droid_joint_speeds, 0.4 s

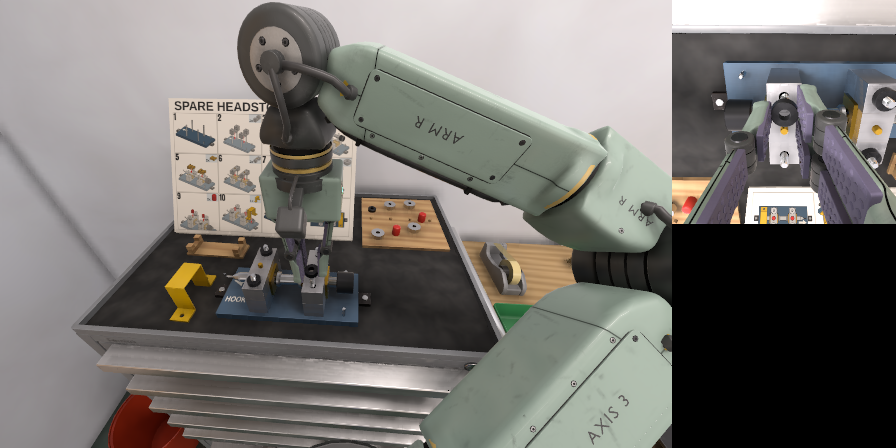R joints 60 113 -47 122 -45 109 -100, 495 58 1084, 0 0 -100, 0 100 0, 19. Torso joints 605. Base. Camera 243 6 1349, 79 5 -61, 7 -100 0

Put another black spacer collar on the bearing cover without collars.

[0.01, -0.05, -0.05, 0.10, -0.05, -0.06, 0.03, 0.92, 0.000, 0.000, 0.000, 0.000]
